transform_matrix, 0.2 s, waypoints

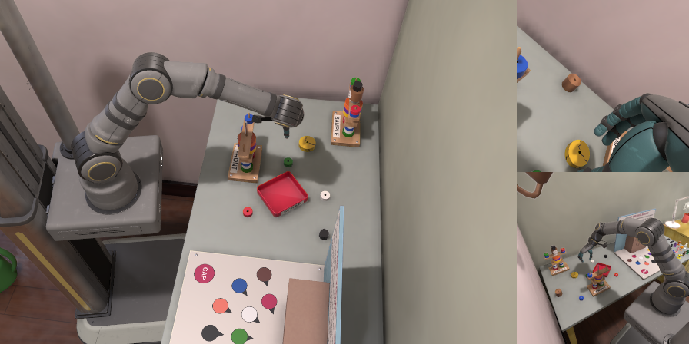R 547 128 928, 0 0 -100, 37 93 0, 38, tips 12 14 105, 18 65 105, 4 65 106. Base. Camera 399 -717 1961, 4 56 -83, 100 -8 -1
matrix: -0.930 0.367 -0.001 0.547 0.367 0.930 0.001 0.128 0.001 0.000 -1.000 0.928; gripper: 0.038; thumb: 0.012 0.014 0.105; index: 0.018 0.065 0.105; middle: 0.004 0.065 0.106
base: 0.000 0.000 0.000

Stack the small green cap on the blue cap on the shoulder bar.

matrix: -0.937 0.349 0.001 0.550 0.349 0.937 -0.004 0.127 -0.003 -0.003 -1.000 0.872
